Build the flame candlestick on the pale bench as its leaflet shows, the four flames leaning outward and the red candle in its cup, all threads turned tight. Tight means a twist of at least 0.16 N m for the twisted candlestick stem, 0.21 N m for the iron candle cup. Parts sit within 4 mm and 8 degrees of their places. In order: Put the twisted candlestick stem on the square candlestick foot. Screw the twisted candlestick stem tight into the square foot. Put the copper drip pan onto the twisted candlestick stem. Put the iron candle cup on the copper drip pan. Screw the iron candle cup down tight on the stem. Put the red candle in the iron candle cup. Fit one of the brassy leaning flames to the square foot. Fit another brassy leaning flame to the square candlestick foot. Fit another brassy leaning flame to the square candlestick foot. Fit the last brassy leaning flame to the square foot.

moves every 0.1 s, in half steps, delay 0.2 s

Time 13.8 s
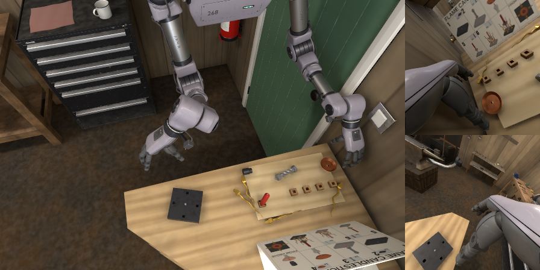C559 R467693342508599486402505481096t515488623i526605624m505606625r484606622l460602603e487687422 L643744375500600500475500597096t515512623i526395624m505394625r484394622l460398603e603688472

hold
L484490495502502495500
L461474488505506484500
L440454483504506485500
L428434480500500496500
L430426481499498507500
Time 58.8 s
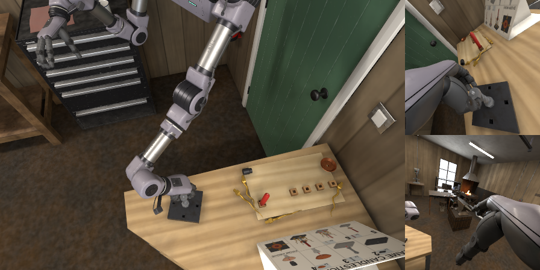C559 R381655420520583447455460420096t515488623i526605624m505606625r484606622l460602603e423686498 L480745329500600500406500467027t515475624i522432625m505433625r489460566l473462559e489666388

Lt502472490i499513496m500512495r500500497l500500498
Lt504466485i499517494m500515493l500500497
L500500500500526500500t503470488i499515495m500513494r500500497
L502500499500568500500t503471489i499516495m500514494r500500497l500500498
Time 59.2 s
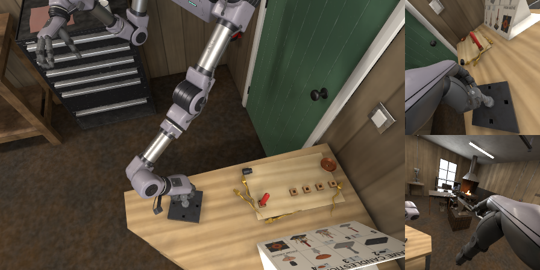C559 R381655420520583447455460420096t515488623i526605624m505606625r484606622l460602603e423686498 L480745329500600500406500467022t515471624i522434625m505435625r489460563l473462557e489666388

L502500499498596501500t503474491i499515496m500513495l500500498
L502500499498604501500t503477492i499512496m500511496r500500497l500500498
L502500499500604500500t502481494i499511497m500509497l500500498
L501500497500604500500t502483495i499509497m500507497r500499497l500499498
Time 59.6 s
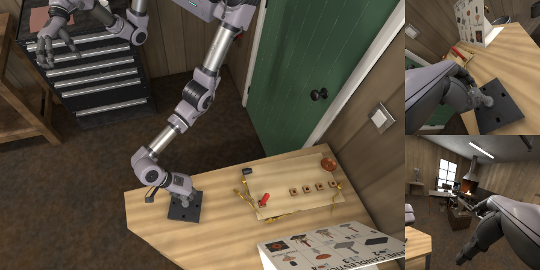C559 R381655421521583447455460420096t515488623i526605624m505606625r484606622l460602603e423686498 L480745329500600501404500527022t515472624i522434625m505435625r489460560l473462555e499680403

L499500498498606501500t502485496i499508498m500506498l500499498
L500500500498604501500t502487496i499507498r500499498l500499498
L502500499499604503500m500505498r500499498
L501500497499606503500t501486496m500506498r500499499l500499499
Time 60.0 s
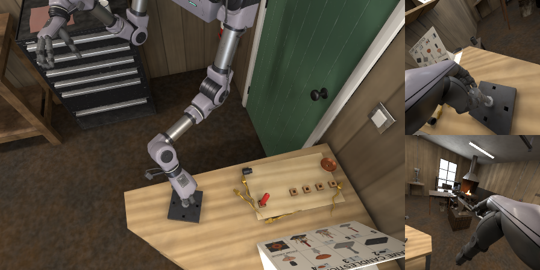C559 R381655421521583447455460420096t515488623i526605624m505606625r484606622l460602603e423686499 L480745329501600501449500586023t516472624i522434625m505435625r488458557l473461552e515689417

L499500498499604503500t501481495i499509498m500507498
L499500498499604503500t501476493i499512497m500509497r500499500l500499499
L499500498499602503500t502475492m500510496
L499500498501604502500t502477492m500509496
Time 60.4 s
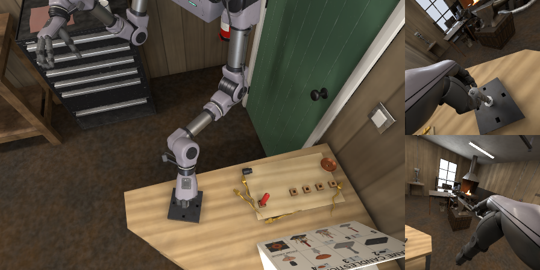C559 R381655420521583447455460420096t515488623i526605624m505606625r484606622l460602603e423686499 L480745329501600500525499597022t515473624i522435625m505436625r488457556l472460551e533691419

L499500498501604502500t502480494i499510497m500508497
L499500498502602504500t501482495i499509498m500507498
L499500498504602503500t501483495i499508498m500506498
L499500498503602501500t501484496m500505498
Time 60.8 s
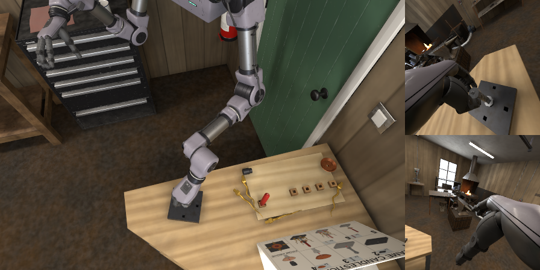C559 R381655420521583447455460420096t515488623i526605624m505606625r484606622l460602603e423686498 L480745329501600500586499552022t516473624i522435625m505436625r488457556l472460551e546686407

L499500498502604504500t501486496i499507498
L500500500504604503500t500487496m500504498
L499498498503606501500t500487497m500504499
L499500498503602501500t500486496i499508498m500506498
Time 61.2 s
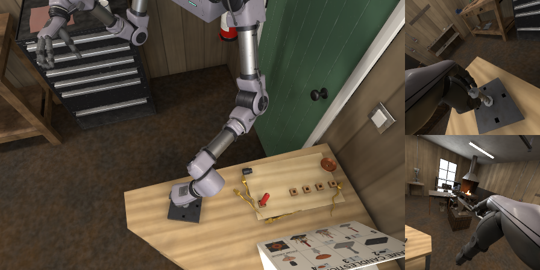C559 R381655420520583447455460420096t515488623i526605624m505606625r484606622l460602603e423686498 L480745329501600499597499477023t516472624i522434625m505435625r488457556l472460551e539679390

L499498498503594501500t500482494i499510497m500508497
L499498498502582499500i499511497
L499498498501572497500t500482495
L498498501502552499500t501481495i499512497m500509497
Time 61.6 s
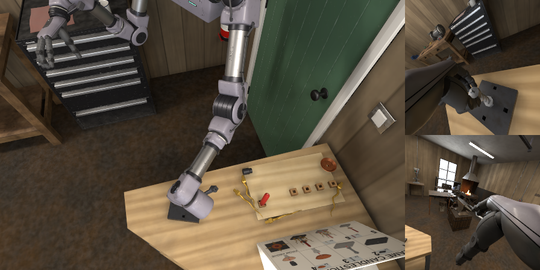C559 R381655420520583447455460420096t515488623i526605624m505606625r484606622l460602603e423686498 L480745329499600500561500421022t515471624i522433625m505435625r488457556l472460551e517669378

L498496501500526500500t501481494m500510496
L498498501499506498500m500509497
Lt501483495i499511497
Lt502485496i499509498m500507498
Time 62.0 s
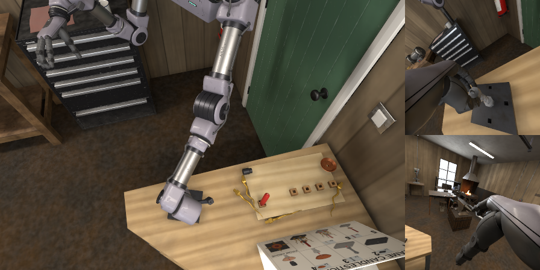C559 R381655421520583447455460420096t515488623i526605624m505606625r484606622l460602603e423686498 L480745329500600500540500409022t515472624i522434625m505435625r488457556l472460551e507662373

Lt501493498i500504499m500503499
Lt500499500i500501500m500500499
L500498500500498500500t499500500i500499500m500499500
Lt499500500
L499500498500480500500t500500499i500499500m500499500
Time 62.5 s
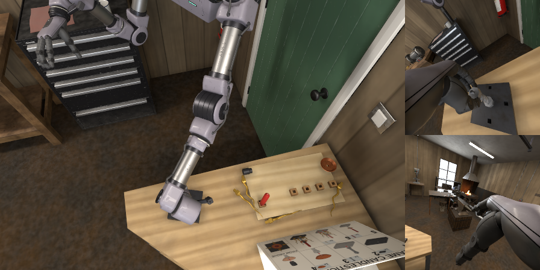C559 R381655420520583447455460420096t515488623i526605624m505606625r484606622l460602603e423686498 L480745329500600500541500409025t515474624i522433626m505434625r488457556l472460551e507662374

L499502498500452500500t500501500i500498500m500498500
L503502501500436500500t500505500i500495500m500495500r500501501l500500501
L503502501500420500500t501506500i501494499m500494500r500502505l500501504
L500500500498406501500t501504500i500497500r500503506l500501505
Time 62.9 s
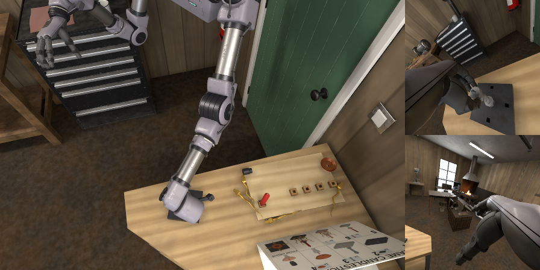C559 R381655420521583447455460420096t515488623i526605624m505606625r484606622l460602603e423686499 L480745329501600500561499421028t514475624i522431626m505432625r488457556l472460551e519670379

L501500502499394503500i500499500r500502506l500501505
L502500504499392503500r500501505l500501504
L500500500499388503500r500500504l500501504
L500500500499392503500
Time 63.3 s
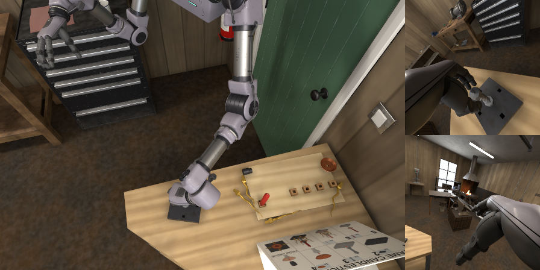C559 R381655420521583447455460420096t515488623i526605624m505606625r484606622l460602603e423686499 L480745329502600500598498480038t515480624i523427626m505427625r489460563l473461556e541680393

L498502501498388501500
L498502501496390502500
L497500499496392500500
L500500500497390499500
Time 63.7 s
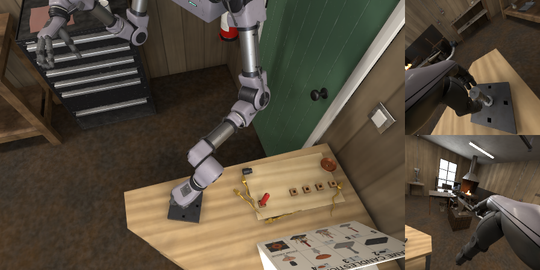C559 R381655420521583447455460420096t515488623i526605624m505606625r484606622l460602603e423686498 L480745329501600502582498558038t515480624i523427626m505427625r489460566l473462559e544687410

L497500499497390499500
L497500499496390497500
L497500499498388496500
L499500498498390496500
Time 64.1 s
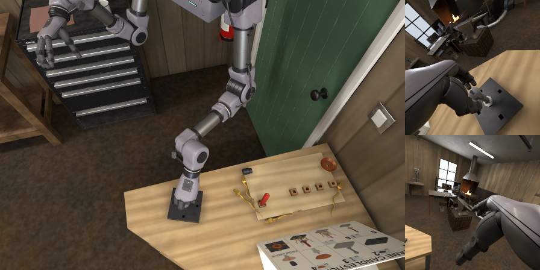C559 R381655420520583447455460420096t515488623i526605624m505606625r484606622l460602603e423686498 L480745329499600501514499599038t515480624i523427626m505427625r489460566l473462559e529691420

L499498498498388496500
L497498499500390496500
L500500500501392497500
L499498498501390497500
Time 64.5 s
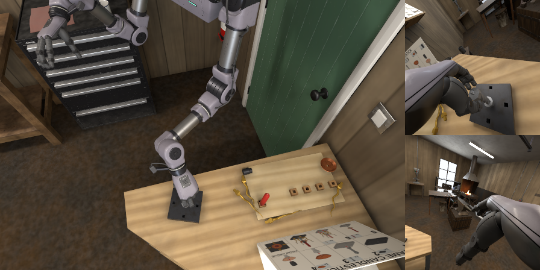C559 R381655420520583447455460420096t515488623i526605624m505606625r484606622l460602603e423686498 L480745329499600500437499578038t515480624i523427626m505427625r489460566l473462559e510687413

L500498500501390497500
L499496498501390497500
L500496500503414496500
L501496502503458496500
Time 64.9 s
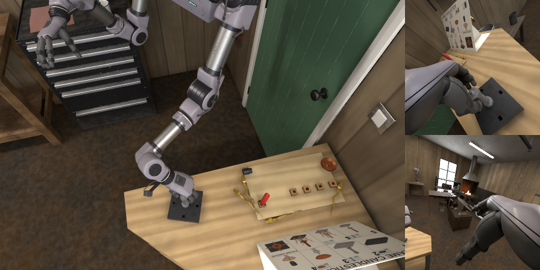C559 R381655420520583447455460420096t515488623i526605624m505606625r484606622l460602603e423686498 L480746329499600499400499507038t515480624i523427626m505427625r489460566l473462559e495675396

L502498504
hold
hold
hold
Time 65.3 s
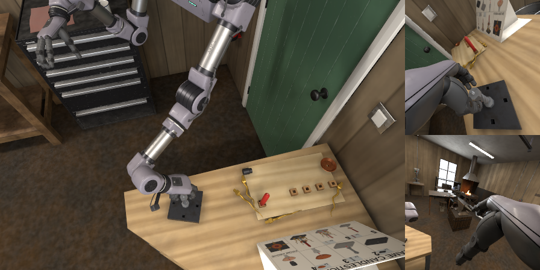C559 R381655421520583447455460420096t515488623i526605624m505606625r484606622l460602603e423686498 L480745329500600500402500478038t515480624i523427626m505427625r489460566l473462559e491670391

Lt500498500i500503500m500502500
Lt500495500i499506500m500505500
Li499506500
Lt500496500i499506500m500505500
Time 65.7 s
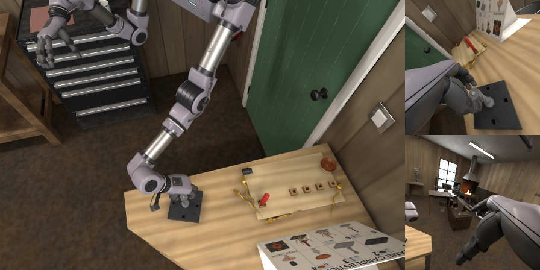C559 R381655420520583447455460420096t515488623i526605624m505606625r484606622l460602603e423686498 L480745329500600500402500478033t515478624i523429626m505429625r489460566l473462559e491670391

Lt500496500m500505500
Lt500496500
Lt501489497i499507498m500504498r500500499l500500499
Lt502478493i499513496m500509496r500500497l500500497
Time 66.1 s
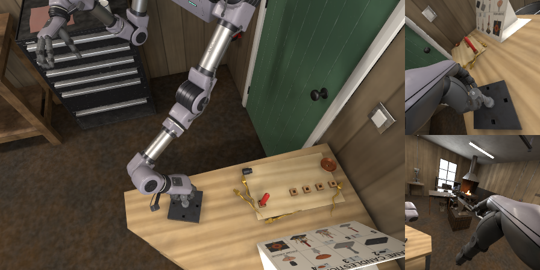C559 R381655420520583447455460420096t515488623i526605624m505606625r484606622l460602603e423686498 L480745329500600500402500479025t515474625i522434626m505434626r489460566l473462559e491670391

L500502500500508500500t502477493m500509496
L500502500500546500500t502479493i499513496m500510496r500500497l500500498
L500502500501586502500t502480494m500509497r500500497l500500498
L500502500501606502500t502481494l500500498
L500500500498610501500t502480494r500500497l500500498
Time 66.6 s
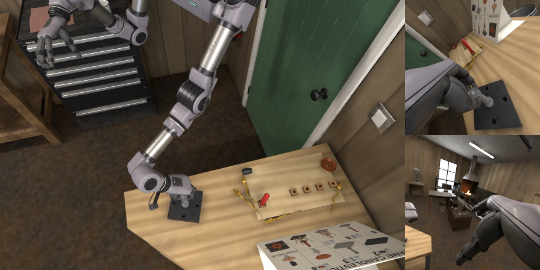C559 R381655420521583447455460420096t515488623i526605624m505606625r484606622l460602603e423686498 L480745329500600501400500501022t515472624i522435626m505435625r489460562l473462556e496677399

L500502500498612501500t502480494l500499498
L500502500498612501500t502482495i499511497m500508497r500499497l500499498
L500500500498612501500t502483495m500507497l500499498
L502502499498610501500t502484496i499510498m500506498r500499498l500499498
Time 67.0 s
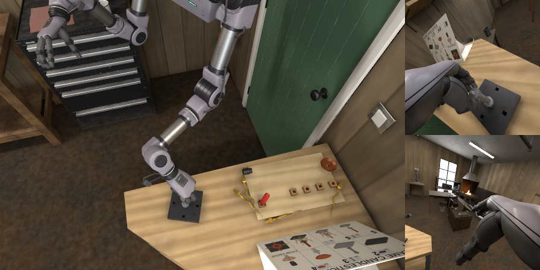C559 R381655420521583447455460420096t515488623i526605624m505606625r484606622l460602603e423686499 L480745329500600501432499573022t515473624i522435625m505435625r489460559l473461554e512688415

L502502499501610502500t502485496i499509497r500499499
L502500499501610502500t501486496m500505498r500499499l500499499
L502502499499610503500t501487497i499508498m500504499r500499499
L502500499499610503500r500499499
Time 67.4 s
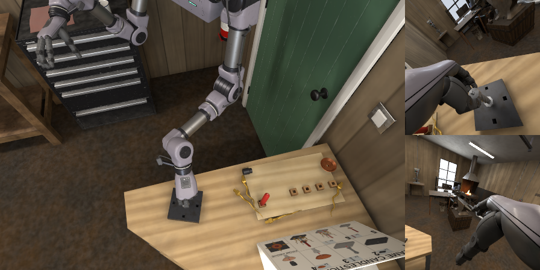C559 R381655420521583447455460420096t515488623i526605624m505606625r484606622l460602603e423686499 L480745329501600501508499600023t516473624i522435625m505436625r488458557l472460551e531691419

L502500499501610502500t501483495i499510497m500506498
L502502499501612502500i499510497
L502500499501612502500t500484496i499509497m500505498
L502500499503612501500t500485496
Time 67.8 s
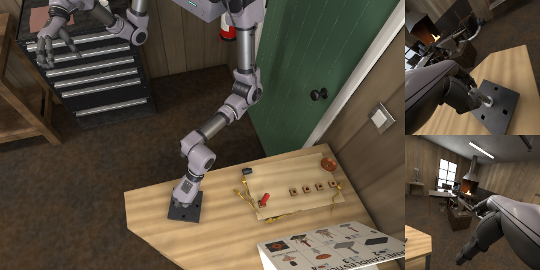C559 R381655420521583447455460420096t515488623i526605624m505606625r484606622l460602603e423686498 L480745329501600500578499563023t516473624i522435626m505436625r488457556l472460551e545686408

L501500497503608501500t500484495i499510497
L501500497504610503500
L501500497503612501500t501482495i499511497m500507498
L501500497503608501500t501480494i499512496m500508497
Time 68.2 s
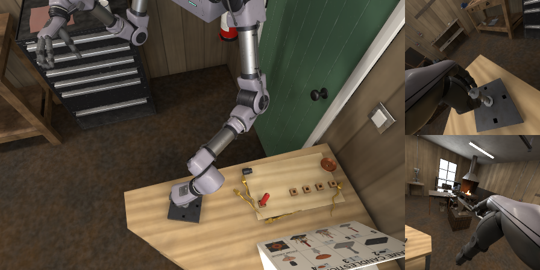C559 R381655420520583447455460420096t515488623i526605624m505606625r484606622l460602603e423686498 L480745329501600499599499486023t516473624i522435625m505436625r488457556l472460551e538679390

L499498498503594501500t501478493i499514496m500509497
L499498498502578499500
L499498498499570498500
L499498498502548499500t500480494
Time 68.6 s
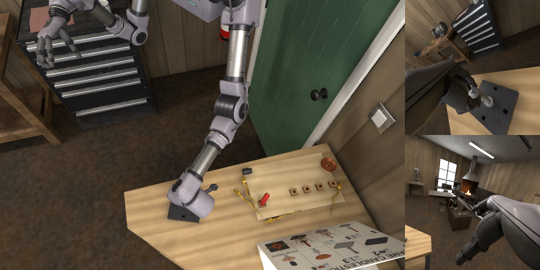C559 R381655420520583447455460420096t515488623i526605624m505606625r484606622l460602603e423686498 L480745329499600500564500423022t516472624i522434625m505436625r488457556l472460551e516668377

hold
L498498501499504498500t500482495i499513496m500508497
Lt500484495i499512497m500507497
Lt500485496i499511497
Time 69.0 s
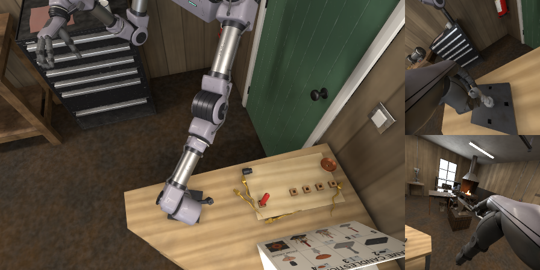C559 R381655420520583447455460420096t515488623i526605624m505606625r484606622l460602603e423686498 L480745329500600501540501409022t516472624i522434626m505435625r488457556l472460551e506661373

L499498498t500487497i499509498m500505499
Lt500494499i500504499m500502499
Lt500500499i500500499m500499500
L499500498500498500500t500501500i500499500
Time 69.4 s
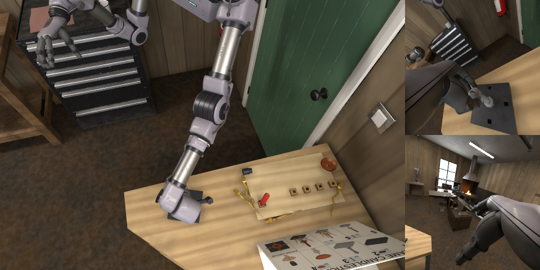C559 R381655420520583447455460420096t515488623i526605624m505606625r484606622l460602603e423686498 L480745329500600500540500409024t515473624i522434626m505435625r488457556l472460551e506662373

L499500498500496500500
L499500498500474500500t500501500i500499500m500499500
L502500499500448500500t500502500i500499500m500498500
L505502502500434500500t500505500i501494499m500494500r500501502l500501502
L501502502500418500500i501494499r500501505l500501504
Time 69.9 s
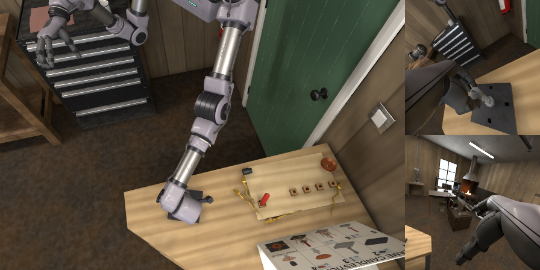C559 R381655420520583447455460420096t515488623i526605624m505606625r484606622l460602603e423686498 L480745329500600500553500415027t515475624i522432626m505434625r488457556l472460551e515668377

L500500500500402500500m500496500r500501505l500501504
L502500504499396503500t500501500i500499500r500501505l500501505
L501500502499394503500i500501500r500501505
L499502503499392503500r500501505l500501503
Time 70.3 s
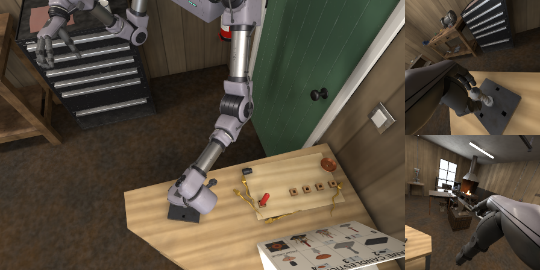C559 R381655420521583447455460420096t515488623i526605624m505606625r484606622l460602603e423686499 L480745329502600500593498463038t515479624i523426625m505428625r488458560l473461555e537678389

L498502501499390503500r500501503l500501502
L499500503498394501500
L500500500498392501500
L500500500496394500500
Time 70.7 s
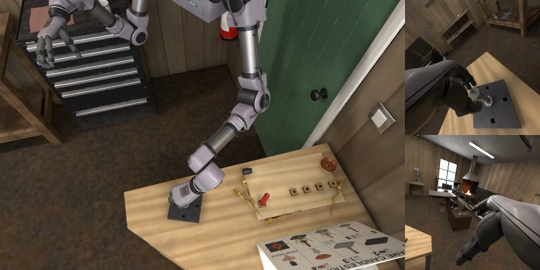C559 R381655420521583447455460420096t515488623i526605624m505606625r484606622l460602603e423686498 L480745329501600501591499541038t515480624i523427625m505427625r489460566l473462559e546685406

L498500501497392499500
L498500501497392499500
L497500499496394497500
L498500501498394496500
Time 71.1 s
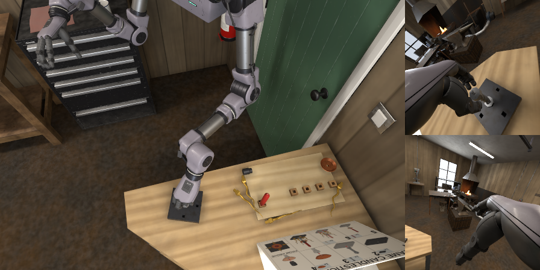C559 R381655421520583447455460420096t515488623i526605624m505606625r484606622l460602603e423686498 L480745329499600502535499594038t515480624i523427625m505427625r489460566l473463559e534690419

L498500501499392498500
L499500498498392496500
L499500498498392496500
L498498501499396498500
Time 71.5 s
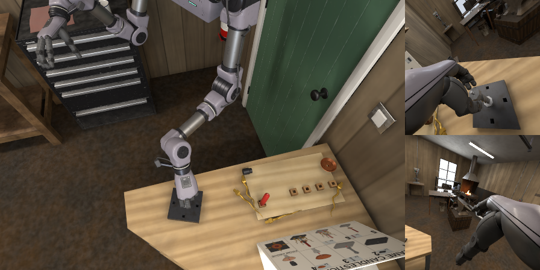C559 R381655420520583447455460420096t515488623i526605624m505606625r484606622l460602603e423686498 L480745329499600501457499590038t515480624i523427625m505427625r489460566l473463559e515689417

L500498500501396497500
L500498500501430497500
L502498499501468497500
hold
